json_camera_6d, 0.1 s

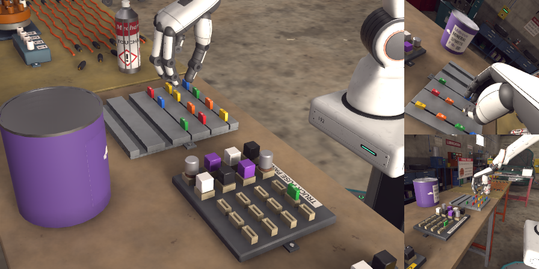R -45 -131 1100, -7 87 49, -87 18 -46, 16, tips 21 48 176, 34 85 178, 9 85 178, -14 57 94, -31 55 85. Base. Camera 532, 2 -85 -52
{"arm": {"position": [-0.045, -0.131, 1.100], "rotation": [0.488, 0.456, -0.744, -0.870, 0.185, -0.457], "gripper": 0.016, "thumb": [0.021, 0.048, 0.176], "index": [0.034, 0.085, 0.178], "middle": [0.009, 0.085, 0.178], "ring": [-0.014, 0.057, 0.094], "little": [-0.031, 0.055, 0.085]}, "base": [0.000, 0.000, 0.000]}

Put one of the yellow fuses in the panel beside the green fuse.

{"arm": {"position": [-0.057, -0.124, 1.128], "rotation": [0.481, 0.472, -0.739, -0.873, 0.183, -0.452], "gripper": 0.016, "thumb": [0.021, 0.048, 0.177], "index": [0.034, 0.085, 0.178], "middle": [0.009, 0.085, 0.178], "ring": [-0.014, 0.057, 0.094], "little": [-0.030, 0.055, 0.085]}, "base": [0.000, 0.000, 0.000]}
